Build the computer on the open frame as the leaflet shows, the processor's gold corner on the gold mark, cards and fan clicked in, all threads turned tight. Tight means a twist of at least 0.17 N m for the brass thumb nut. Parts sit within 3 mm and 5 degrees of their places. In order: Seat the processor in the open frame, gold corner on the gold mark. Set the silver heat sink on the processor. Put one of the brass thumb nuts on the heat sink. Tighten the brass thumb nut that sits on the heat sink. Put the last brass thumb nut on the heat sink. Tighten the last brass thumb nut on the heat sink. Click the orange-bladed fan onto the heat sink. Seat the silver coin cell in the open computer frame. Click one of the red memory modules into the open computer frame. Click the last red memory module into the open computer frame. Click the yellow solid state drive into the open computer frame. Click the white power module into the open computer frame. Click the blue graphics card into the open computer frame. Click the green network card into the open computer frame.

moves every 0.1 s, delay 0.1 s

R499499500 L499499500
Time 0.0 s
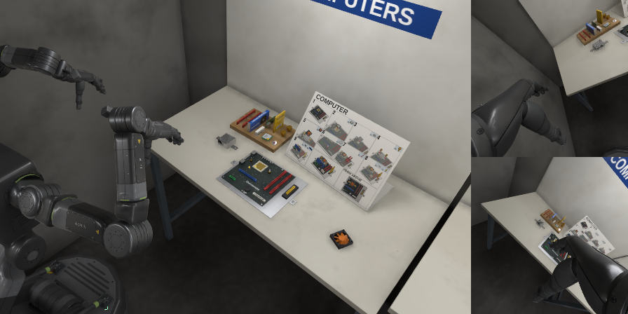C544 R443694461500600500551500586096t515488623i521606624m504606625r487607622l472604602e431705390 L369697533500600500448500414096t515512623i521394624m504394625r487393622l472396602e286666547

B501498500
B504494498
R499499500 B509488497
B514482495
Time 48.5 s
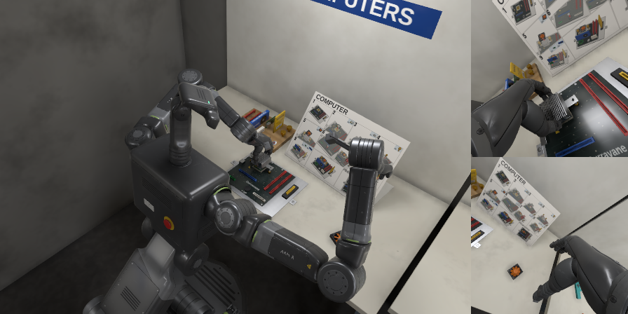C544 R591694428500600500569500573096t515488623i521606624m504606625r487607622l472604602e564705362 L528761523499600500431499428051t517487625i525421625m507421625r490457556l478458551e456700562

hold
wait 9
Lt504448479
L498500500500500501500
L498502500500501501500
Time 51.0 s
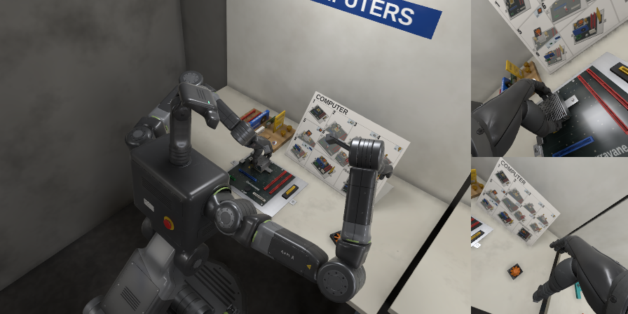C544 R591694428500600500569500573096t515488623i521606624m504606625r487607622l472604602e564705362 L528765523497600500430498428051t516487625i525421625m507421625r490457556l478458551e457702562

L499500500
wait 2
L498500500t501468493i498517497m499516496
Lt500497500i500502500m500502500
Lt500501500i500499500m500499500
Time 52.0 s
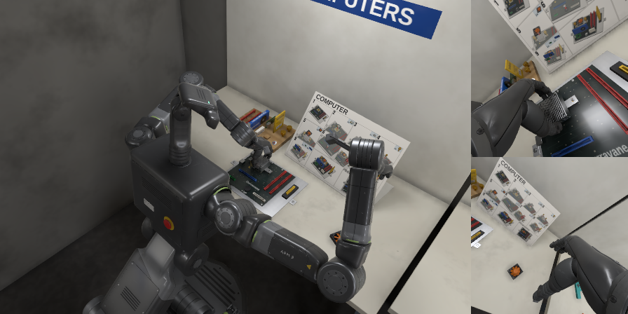C544 R591694428500600500569500573096t515488623i521606624m504606625r487607622l472604602e564705362 L527766523498600500430498428057t516491625i525418625m507418625r490457556l478458551e457703562

Lt500510499i500488500m500488500r500502506l501502505
Lt499506500i499491500m500491500r500501504l500502504
Lt499501500i499497500m500497500r500503504l501502504
Li499502500m499502500r500502504l501502503
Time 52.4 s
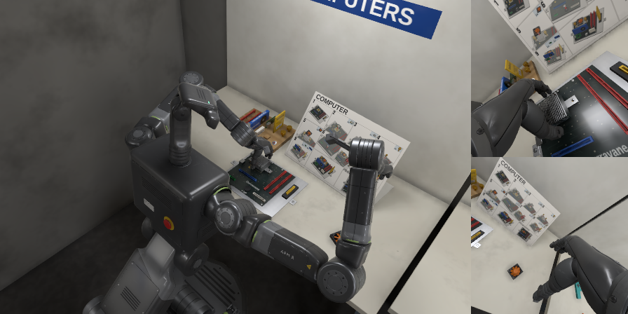C544 R591694428500600500569500573096t515488623i521606624m504606625r487607622l472604602e564705362 L528765523498600500430498428076t515499624i524407625m507407625r490458561l478460555e457703562

Ll501501503
Lt500499500m500501500
Lr500500502l500500501
Ll500500501
L499498500r500499501
L498487501r500499501l500499501
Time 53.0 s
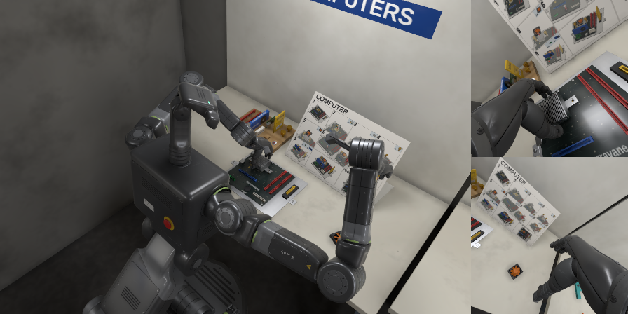C544 R591694428500600500569500573096t515488623i521606624m504606625r487607622l472604602e564705362 L528765523498600500430498428072t515497624i523409625m507409625r490461565l479462559e457703562

L497474504500502500500t500496500i500502500m500502500
L491473517500508500500t500491500i500508500m500508500
L486481532500515500500t500487500i500512500m500512500e455493517
L495490543500522500500t500488500i500512500m500512500e452501517
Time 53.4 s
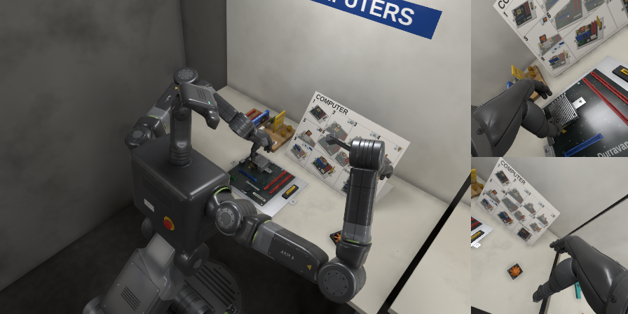C544 R591694428500600500569500573096t515488623i521606624m504606625r487607622l472604602e564705362 L526757528497600500425498434061t515491624i523415625m507415626r490460566l479461560e452699564

L511495547500526499500t500489500i500512500m500512500e462506512
L525498546500529499500t501491499i500505499m500505498r500500499l500500499e479511507
L532498542500529499500t500502500i500501500m500501500r499500500l501500500e494510503
L537499540500530499500t500499500i500502500m500502500e508512500
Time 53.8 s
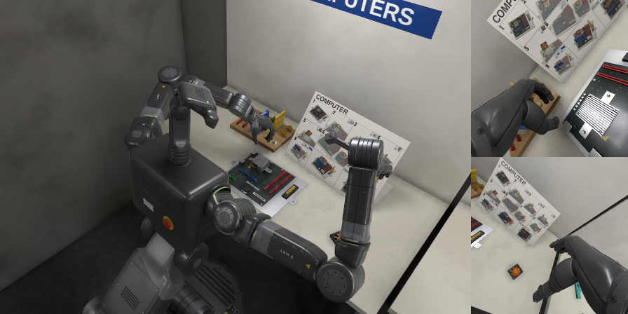C544 R591694428500600500569500573096t515488623i521606624m504606625r487607622l472604602e564705362 L531755546498600501406498466036t516478624i523427625m506427624r490460566l478461559e436701569

L538499539500530499500t501487498i499508499m500508499r500500499l500500499e519514497
L538500538499528498500t500500501i500501500m500501500r501500500l500500501e529518494
L536500535499525499500t500495499i500503499m500503499l500501500
L529505527500519499500t499505501i501497501m500497501r500500501l500500501
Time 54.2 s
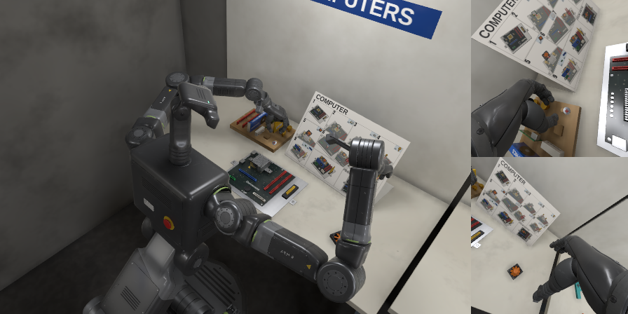C544 R591694428500600500569500573096t515488623i521606624m504606625r487607622l472604602e564705362 L547755562499600500400499505029t516474624i523430625m507430625r490460566l479461559e443707568

L519509518501512499500
L508507510501506499500
hold
hold
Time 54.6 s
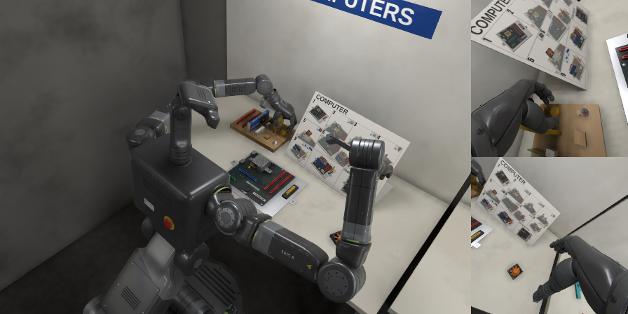C544 R591694428500600500569500573096t515488623i521606624m504606625r487607622l472604602e564705362 L554758569499600500402499520033t515477624i524429626m507429625r490460566l478461560e454713564

L499499500
hold
hold
hold
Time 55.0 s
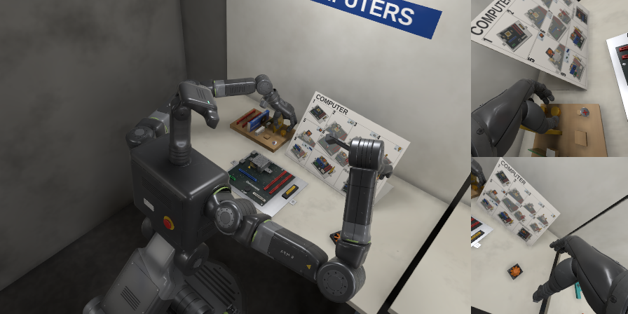C544 R591694428500600500569500573096t515488623i521606624m504606625r487607622l472604602e564705362 L554758569499600500402499520033t515477624i524429626m507429625r490460566l478461560e454713564

hold
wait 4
L500507503
L502516505499500499500
L502519504
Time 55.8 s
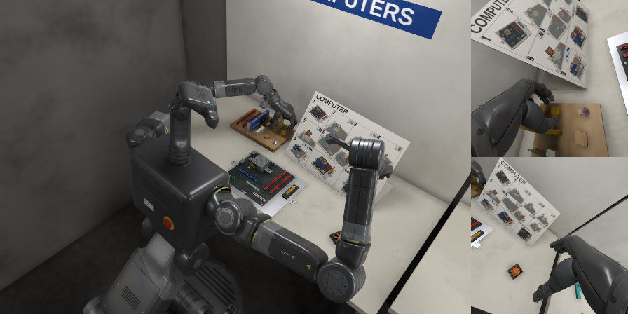C544 R591694428500600500569500573096t515488623i521606624m504606625r487607622l472604602e564705362 L554760570499600501402499520033t515477624i524429626m507429625r490460566l478461560e455713564

L500515502
L498508500
hold
hold
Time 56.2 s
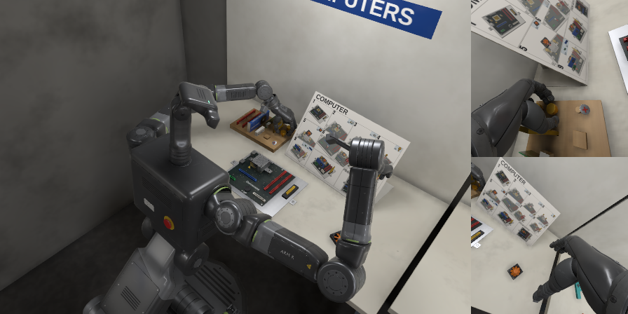C544 R591694428500600500569500573096t515488623i521606624m504606625r487607622l472604602e564705362 L555766571500600500402500520033t515477624i524429626m507429625r490460566l478461560e455717564

Lt500497500i500504500m500503500
Lt500491500i500509500m500508500
Lt500497500i500504500m500503500
Lt500494499i499503499m500503499r500500499l501500499
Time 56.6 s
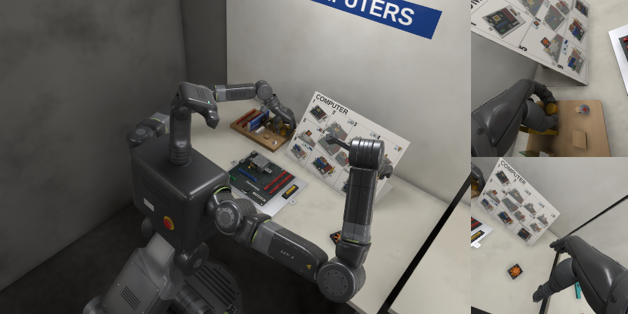C544 R591694428500600500569500573096t515488623i521606624m504606625r487607622l472604602e564705362 L555766571500600500402500520023t515472624i524435626m507434625r490460566l478461560e455717564

Lt501489497i499505498m500505498r500500497l501500497
Lt501485496i499507498m499507498
Li499507498r500500497l501500497
Lt501488497r500500497l501500497
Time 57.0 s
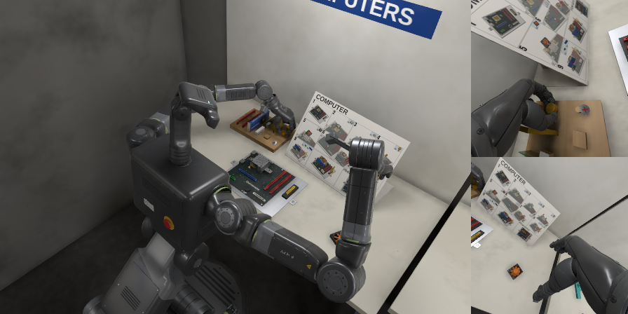C544 R591694428500600500569500573096t515488623i521606624m504606625r487607622l472604602e564705362 L555766570500600500402500520018t515469624i523436625m506435625r490460564l479461557e455717564

Lr500500497
Lr500500497l500500498
Lr500500497l500500498
hold
